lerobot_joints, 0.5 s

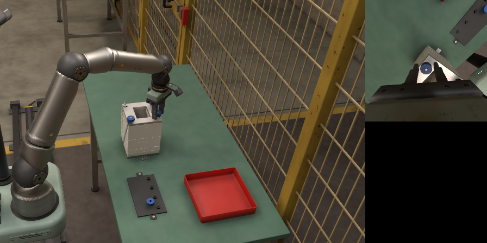R joints -30 24 -10 87 4 69 -112, 537 212 200, 0 0 -100, -74 -67 0, 39. Torso joints 485. Base. Camera 104 -1162 1281, 29 74 -61, 95 -30 10
{"j1.pos": -30.1, "j2.pos": 24.4, "j3.pos": -9.7, "j4.pos": 86.5, "j5.pos": 4.4, "j6.pos": 69.5, "j7.pos": -112.3, "grip.pos": 35, "t1.pos": 484.5, "forward.pos": 0.0, "left.pos": 0.0, "turn_left.pos": 0.0}

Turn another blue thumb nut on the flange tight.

{"j1.pos": -28.3, "j2.pos": 24.3, "j3.pos": -7.1, "j4.pos": 86.7, "j5.pos": 3.2, "j6.pos": 69.4, "j7.pos": -127.2, "grip.pos": 0, "t1.pos": 484.9, "forward.pos": 0.0, "left.pos": 0.2, "turn_left.pos": 0.0}
